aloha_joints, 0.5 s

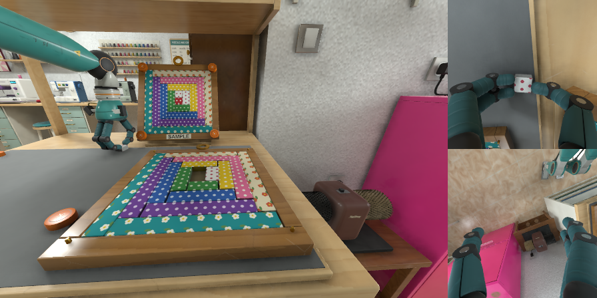R joints 97 126 -43 118 126 -108 -61, 294 -419 334, 0 0 -100, 0 100 0, 126, tips 0 -75 146, 12 74 147, -12 74 147. L joints 83 85 -74 79 -81 75 22, 514 481 21, -4 -1 -100, 98 17 -4, 23, tips 0 22 129, 12 -19 130, -12 -19 130. Torso joints 411. Base. Head 18 22. Camera 188 28 197, 88 28 -37, 30 -95 0
[1.446, 1.492, -1.293, 1.380, -1.420, 1.305, 0.386, 0.19, 0.000, 0.022, 0.129, 0.012, -0.019, 0.130, -0.012, -0.019, 0.130, 1.686, 2.192, -0.756, 2.063, 2.202, -1.889, -1.068, 1.00, 0.000, -0.075, 0.146, 0.012, 0.074, 0.147, -0.012, 0.074, 0.147, 0.411, 0.000, 0.000, 0.000, 0.309, 0.384]

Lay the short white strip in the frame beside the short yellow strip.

[1.460, 1.507, -1.285, 1.397, -1.417, 1.327, 0.394, 0.05, 0.000, 0.019, 0.128, 0.012, -0.016, 0.129, -0.012, -0.017, 0.129, 1.687, 2.193, -0.756, 2.064, 2.202, -1.889, -1.069, 1.00, 0.000, -0.075, 0.146, 0.012, 0.074, 0.147, -0.012, 0.074, 0.147, 0.411, 0.000, 0.000, 0.000, 0.308, 0.384]
